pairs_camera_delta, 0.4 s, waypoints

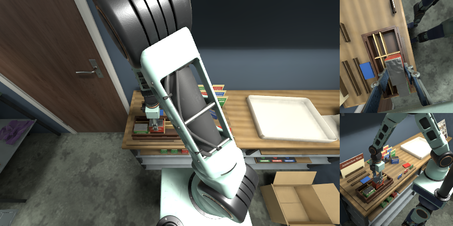R -78 59 741, 1 57 82, 0 82 -57, 49. Base. Head 0 55. Camera 1581, 0 -57 -82

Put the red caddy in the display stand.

position x=-2 y=+2 z=+1 rotation rx=+0.1 ry=+0.0 rz=+0.1 grip=-9 | base forward=+0 left=+0 turn_left=+0.0
